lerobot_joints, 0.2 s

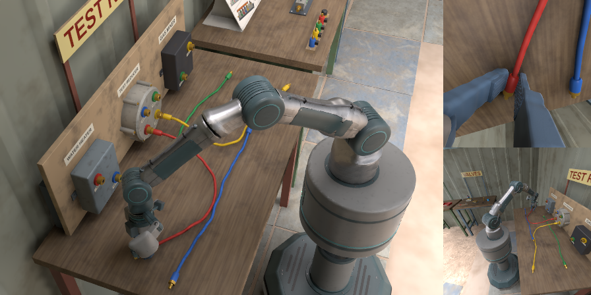R joints -41 53 71 14 54 -25, 523 493 13, -9 18 -98, -84 51 17, 16. Torso joints 130. Base. Camera 58 1132 1259, 24 -64 -73, -94 -34 0
{"j1.pos": -41.2, "j2.pos": 52.8, "j3.pos": 71.1, "j4.pos": 13.6, "j5.pos": 53.8, "j6.pos": -24.8, "grip.pos": 18, "t1.pos": 130.4, "forward.pos": 0.0, "left.pos": 0.0, "turn_left.pos": 0.0}

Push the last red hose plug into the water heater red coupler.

{"j1.pos": -41.2, "j2.pos": 53.0, "j3.pos": 71.1, "j4.pos": 13.8, "j5.pos": 53.6, "j6.pos": -24.9, "grip.pos": 0, "t1.pos": 130.3, "forward.pos": -0.1, "left.pos": 0.0, "turn_left.pos": 0.0}
